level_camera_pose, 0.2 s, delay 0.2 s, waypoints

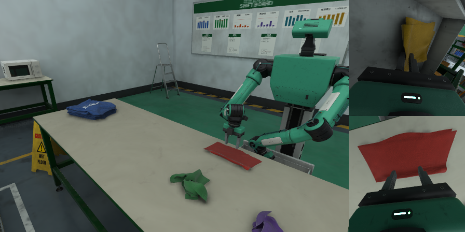R 335 580 1012, 0 100 1, 70 0 -71, 61. L 631 804 1055, 46 77 -45, 56 -64 -53, 12. Base. Camera 1459, 0 37 93, 100 0 0
R584645503500600501570500429061 L658701514546577455556436447012 B500500500

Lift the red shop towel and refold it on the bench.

L657698515546577456556436447018
